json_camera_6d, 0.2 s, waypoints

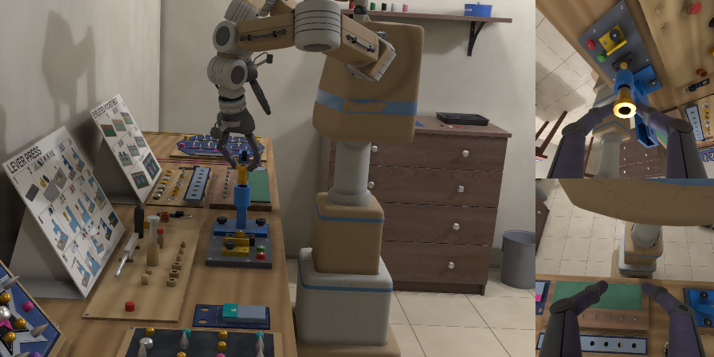R -3 -207 1985, 46 85 24, 3 26 -97, 47, tips 0 -33 146, 0 32 146. L -59 -32 1582, 12 84 52, -87 -16 46, 26, tips 0 22 145, 0 -21 145. Base. Camera 562, 5 -97 -24
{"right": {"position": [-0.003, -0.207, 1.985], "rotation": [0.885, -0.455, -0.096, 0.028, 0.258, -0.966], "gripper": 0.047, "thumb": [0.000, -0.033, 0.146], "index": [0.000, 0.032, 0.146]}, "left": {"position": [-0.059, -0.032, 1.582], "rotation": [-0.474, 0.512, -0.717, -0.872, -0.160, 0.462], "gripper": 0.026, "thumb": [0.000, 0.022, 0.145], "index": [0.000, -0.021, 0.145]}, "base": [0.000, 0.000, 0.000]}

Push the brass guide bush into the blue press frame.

{"right": {"position": [-0.003, -0.207, 1.985], "rotation": [0.885, -0.455, -0.096, 0.028, 0.257, -0.966], "gripper": 0.048, "thumb": [0.000, -0.033, 0.146], "index": [0.000, 0.031, 0.147]}, "left": {"position": [-0.059, -0.026, 1.583], "rotation": [-0.474, 0.512, -0.717, -0.872, -0.161, 0.462], "gripper": 0.011, "thumb": [0.000, -0.007, 0.131], "index": [0.000, 0.020, 0.122]}, "base": [0.000, 0.000, 0.000]}
